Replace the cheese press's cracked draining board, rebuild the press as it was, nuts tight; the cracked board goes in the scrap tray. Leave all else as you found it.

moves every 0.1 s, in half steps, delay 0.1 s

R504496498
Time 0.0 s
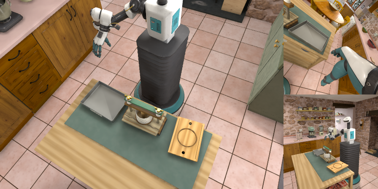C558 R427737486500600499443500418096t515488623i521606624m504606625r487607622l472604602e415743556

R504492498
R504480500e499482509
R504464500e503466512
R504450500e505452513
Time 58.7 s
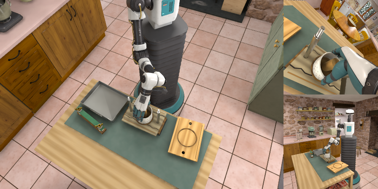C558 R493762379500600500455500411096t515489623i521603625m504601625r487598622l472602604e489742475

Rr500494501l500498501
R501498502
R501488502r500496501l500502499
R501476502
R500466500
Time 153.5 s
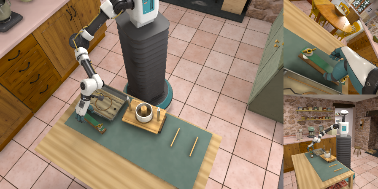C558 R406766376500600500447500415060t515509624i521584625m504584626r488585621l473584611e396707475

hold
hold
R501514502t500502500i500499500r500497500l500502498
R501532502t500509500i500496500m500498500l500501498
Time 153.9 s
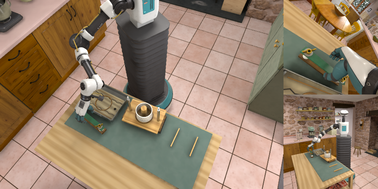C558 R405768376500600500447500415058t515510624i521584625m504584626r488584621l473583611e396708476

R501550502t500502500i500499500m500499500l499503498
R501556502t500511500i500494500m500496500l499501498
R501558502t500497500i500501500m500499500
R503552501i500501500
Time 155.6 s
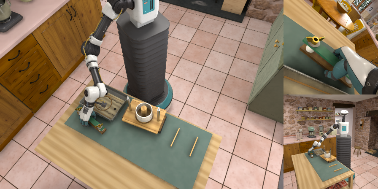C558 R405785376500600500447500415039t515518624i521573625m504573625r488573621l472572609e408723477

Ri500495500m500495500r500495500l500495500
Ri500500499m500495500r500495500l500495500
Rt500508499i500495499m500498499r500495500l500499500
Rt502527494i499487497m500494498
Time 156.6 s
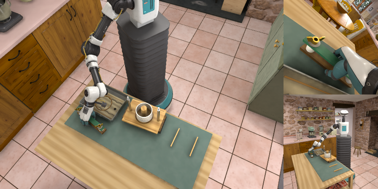C558 R405785376500600500447500415033t516521624i521570625m504569625r487567622l472565609e408723477

R503496501
R503490501
R503486501
R501480502
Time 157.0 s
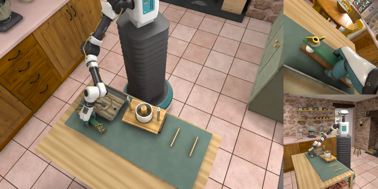C558 R405785376500600500447500415033t516521624i521570625m503568626r487566622l472565609e408723478

R501478502
R501480502
R503484501
hold
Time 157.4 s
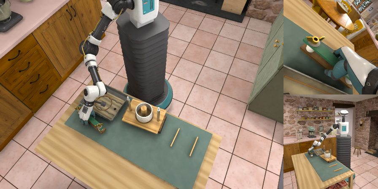C558 R405782376500600500447500415033t516521624i521570625m503568626r487566622l472565609e406721478

hold
hold
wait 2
R502492499
Rt502544481r501493498
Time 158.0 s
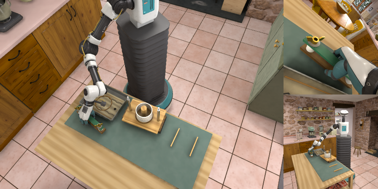C558 R405782376500600500447500415033t516521624i521570625m503568626r487566622l472565609e406721477

hold
hold
R505478502
R509462501500498500500
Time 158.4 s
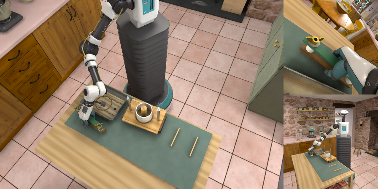C558 R406781376500600500447500415033t516521624i521570625m503568626r488566622l472565609e406721477

R520452496
R532456493501496502500
R555464486501494502500
R574472480501492502500
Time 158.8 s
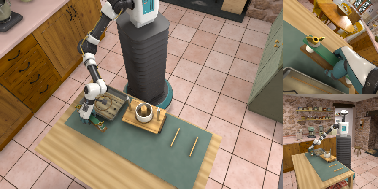C558 R413774374499600500450500414033t516521624i521570625m503568626r488566622l472565609e406720475

R590474478500492500500
R594470476501492502500
R593464479501492502500
R593460484502490499500
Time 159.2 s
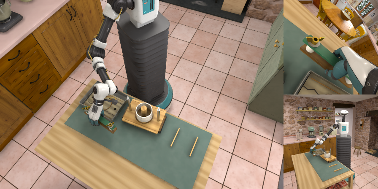C558 R431769369498600501454500411033t516521624i521570625m503568626r488566622l472565609e421728470

R592456486502490499500
R591450489500492500500
R588448492500492500500
R586442495500492500500
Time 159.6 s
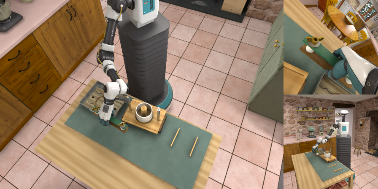C558 R446761367498600502459501409033t516521624i521570625m503568626r488566622l472565609e436732465

R584440498500490500500
R582438501499492498500
R580436504499492498500t501544481m501486495
R578432507499492498500
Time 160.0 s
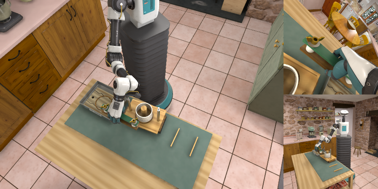C558 R462751366499600502464501407033t515521624i521570625m503568626r488566622l472565609e450732461

R576430512500492500500
R574430517500492500500
R572430522497492499500
R572428527497492499500
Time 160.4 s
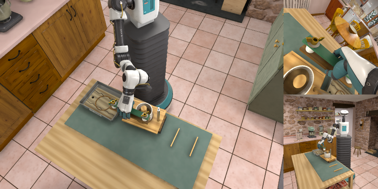C558 R479737370499600500470500405033t515521624i521570625m504569626r488567622l472565609e463730458

R568430535499494498500
R564434539501496497500
R552448541501496497500
R540462540
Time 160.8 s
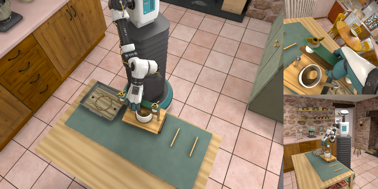C558 R489727376500600501473501404033t515521624i521570625m504569626r488567622l472565609e476728458

R525482535499498498500
R515498526
R506516515
R503522507
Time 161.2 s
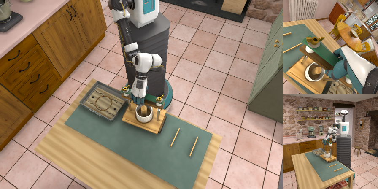C558 R493727380501600500474500404033t514521624i521570625m504569626r488567622l472565609e479730461

R502514504
R502502504
R502494504
hold
hold
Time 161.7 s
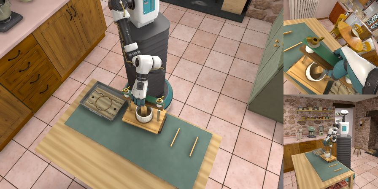C558 R493729381501600500474501404033t514521624i521570625m504569626r488567622l472565609e479731463

hold
hold
R500492504
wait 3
R500502504501504502500
R500510504501506502500
R502516504501506502500
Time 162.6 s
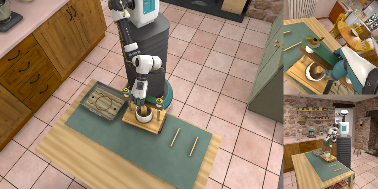C558 R493731381501600501472501404033t514521624i521570625m504569626r488567622l472565609e479732463

R501516502
R499518503
R500518504
R500516504
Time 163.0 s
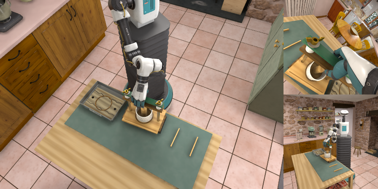C558 R492735381500600501470501405033t514521624i521570625m504569626r488567622l472565609e478733465

R502514504
R502512504
R502508504
R502502504
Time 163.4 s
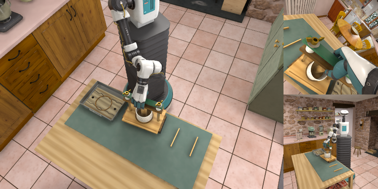C558 R492739381500600501470501405033t514521624i521570625m504569626r488567622l472565609e477735467

hold
R501494502
hold
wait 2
R502500504
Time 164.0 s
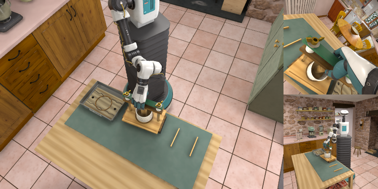C558 R493740381500600501470501405033t514521624i521570625m504569626r488567622l472565609e477735467

R502508504497500499500
R502514504
R502512504
R501512502
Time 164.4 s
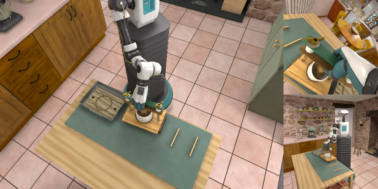C558 R493743381501600500470500404033t514521624i521570625m504569626r488567622l472565609e477736469

R502512504
R500512504
R502512504
R501512502
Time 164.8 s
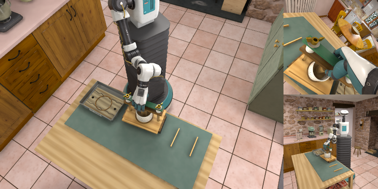C558 R493746381501600500470500405033t514521624i521570625m504569626r488567622l472565609e476737470

R502512504
R502510504
R502508504t503544481m501486495r501491497
R501504502
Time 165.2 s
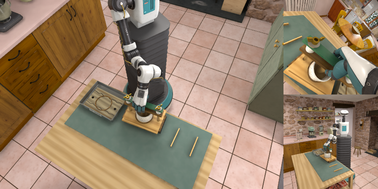C558 R493750381501600500470500404033t515521624i521570625m504569626r488567622l472565609e475738471

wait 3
R502498504t501524494i500486497m500493498r500496499
Rt499500500i500499500m500499500r500499500
Rt500498500i500502500m500502500r500502500l500502500
Rt500497500i500504500m500504500r500504500l500505500
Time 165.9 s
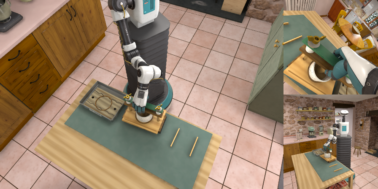C558 R493750381501600500470500405036t515518625i521571626m504569626r488567622l472565609e475738471

Rt500492499i500510499m500510499r500511500l500513500
Rt500488499i500515499m500514499r500516500l500516501
Rt500492500i500509500m500510500r500512500l501512500
Rt500498500i500503500m500505500l501506500
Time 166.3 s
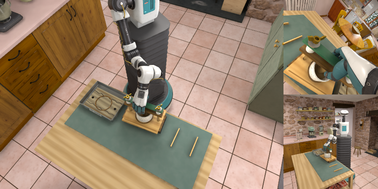C558 R493750381501600500470500404061t515508624i521585625m504583625r488583622l472582610e475738471

Rt500502500l500504500
Ri500499500l500503500
R499482503
R499460503
R501434502
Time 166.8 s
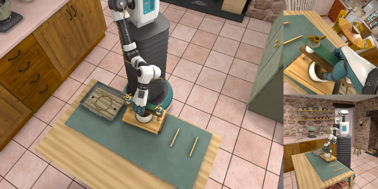C558 R493747381501600500470500405059t514509624i521584625m504584625r488584622l472586609e476738470

R502416504
R502412504
R501422502
R501444502
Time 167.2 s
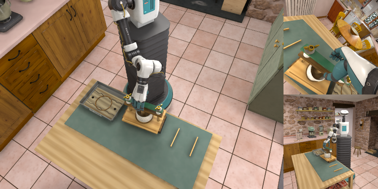C558 R493734381501600500470500405059t515509624i521584625m504584625r488584622l472586609e479732464

R501470502
hold
hold
hold
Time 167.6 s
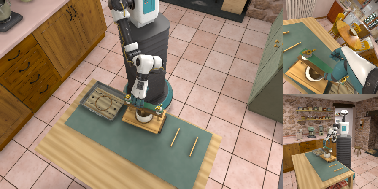C558 R493729381501600500470500405059t515509624i521584625m504584625r488584622l472586609e480731462

Rt505503501i500503500
Rt531519499i501516498m500511502r500504500l500501500
Rt551542487i504540488m500536498r499520499l498507498
Rt548563468i505546481m500556486r497542490l494517493
Rt518570456i504539476m501553476r496545483l490530482
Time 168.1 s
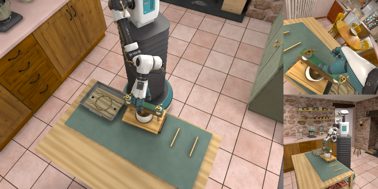C558 R493729381501600500470500405054t573561604i525628611m504631619r486616618l468598605e480731463

Rt489556461r496536479l490528479
Rt485529480i501509491r498516489
Rt492507496i499499501m500502499
Rt498492507i494477519m499483513r500492507l499500500
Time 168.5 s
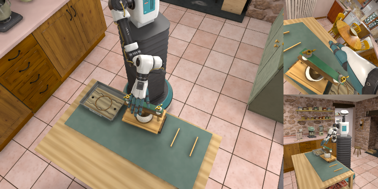C558 R493729381501600500470500405030t561601575i526641599m504652604r483640602l460621587e480731463

Rt493478513i491445529m499429520r502454518l502482513
Rt482466511i492421521m501400486r505413498l510439513
Rt470458500i498431506m503419458r507415460l516422483
Rt472465493i501461497m502465457r505451447l513443460
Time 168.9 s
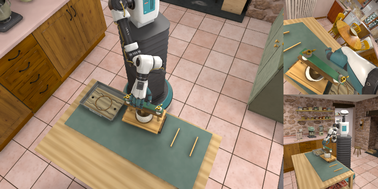C558 R493729381501600500470500405000t542568588i516564628m505551598r488552601l468559598e480731463

Rt481477494i501486497m501493480r502488465l509479463
Rt492491497m500498493l503498484
Rt496497497i500497499m500500495l501500495
R513498499496508502500t497498498m500500496
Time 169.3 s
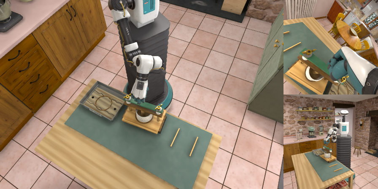C558 R493729381501600500470500405000t523546582i517549625m506543577r490540567l477539561e480731463

R532498493491522504500
R562494492482532509500
R588482494474536515500
R595474500470530517500
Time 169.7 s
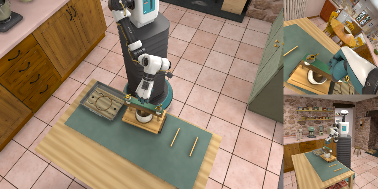C558 R503728378494599490453488412000t521544580i517548624m506544574r490540567l478539560e494728467

R578472505476520514500
R545478505484510509500
R519486503
hold
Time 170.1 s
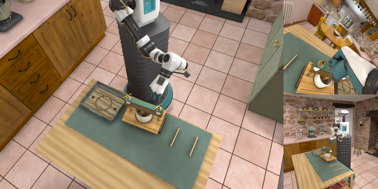C558 R513724378486597479447475419000t521544580i517548624m506544574r490540567l478539560e503724470

hold
hold
hold
hold
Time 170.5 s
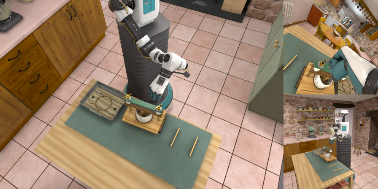C558 R513724378486597479447475419000t521544580i517548624m506544574r490540567l478539560e503724471

R502498504
R502498504
hold
R502496504
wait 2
R502514504498500501500
R499530503
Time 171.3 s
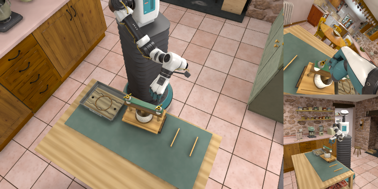C558 R514725378486597479447475419000t521544580i517548624m506544574r490540567l478539560e503724471

R499542503
R501536502
R514524498
R525508492
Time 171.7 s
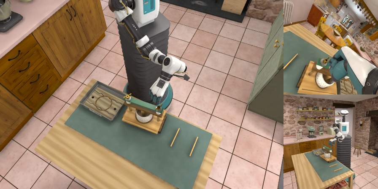C558 R514733378486597479447474419000t521544580i517548624m506544574r490540567l478539560e502727473

R529496482498500501500
R522496474i500498500
R508496462
R491498456
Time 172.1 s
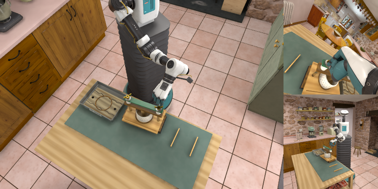C558 R518733373485596478447474419000t521544580i518545624m506544574r490540567l478539560e503723469

R470496465i500502501
R454496482i500502501
R450496510i499503501
R457496533i499505502
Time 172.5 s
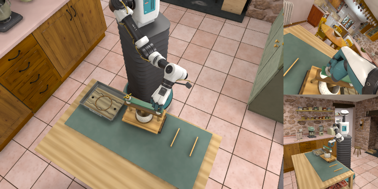C558 R512733367486596478447474419000t521544580i518544623m506544574r490540567l478539560e499724466

R480498551
R503496555i499504501
R532496545
R546498529i500501500
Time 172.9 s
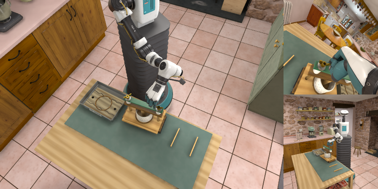C558 R509733376486596478447474419000t521544580i516552626m506544574r490540567l478539560e499728473

R552498500
R547498477i500498500
R529496456i500497499
R508498445i500498500
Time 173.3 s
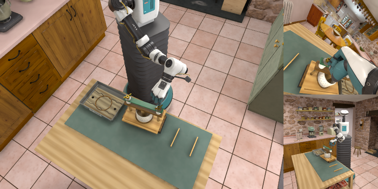C558 R518734376486596478447474419000t521544580i517551625m506544574r490540567l478539560e504724470

R477498453i500498500
R458498472i500499500
R449496502
R452494526i500503501
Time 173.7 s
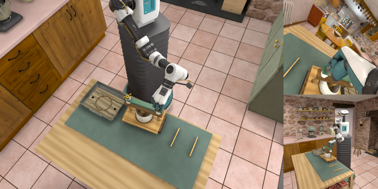C558 R512734368486596478447474419000t521544580i518545623m506544574r490540567l478539560e499723466

R471496546i499504501
R493496552i499503501
R522498549i499503501
R541496537
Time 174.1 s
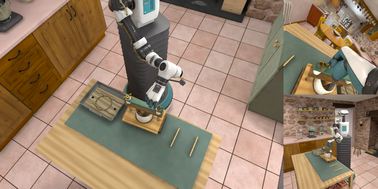C558 R509734376486596478447474419000t521544580i517550625m506544574r490540567l478539560e499729472

R552498511i500499500
R550498486
R535498464
R514498449i500498499
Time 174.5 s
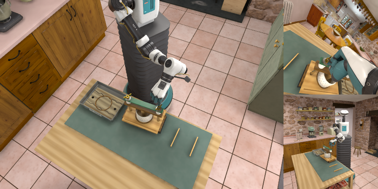C558 R518734375485596478447474419000t521544580i517549625m506544574r490540567l478539560e504724471

R485498452i500499500
R464498465
R451496492
R450494514
